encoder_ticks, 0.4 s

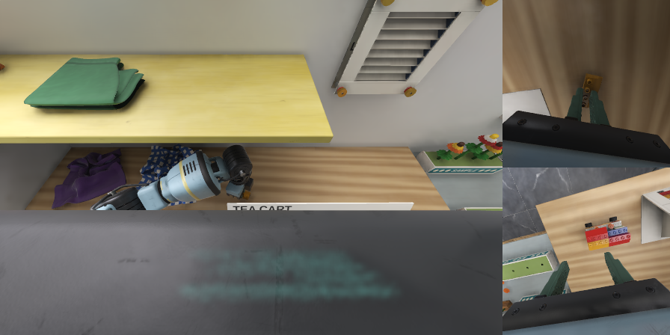R joints 108 118 -93 117 -92 91 -1, 201 -596 243, 0 0 -100, 0 100 0, 66. L joints 55 16 -68 97 -136 98 137, 385 40 32, 0 0 -100, 93 -36 0, 14. Torso joints 494. Base. Head 0 57. Camera 115 0 625, 55 0 -84, 0 -100 0
3275,3392,985,3379,1003,3088,2039,66,2671,2228,1276,3147,502,3167,3603,14,494,0,0,2048,2048,2696

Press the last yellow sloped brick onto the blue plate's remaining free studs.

3275,3392,985,3379,1003,3088,2039,66,2671,2228,1276,3148,502,3167,3603,0,494,0,0,2048,2049,2695
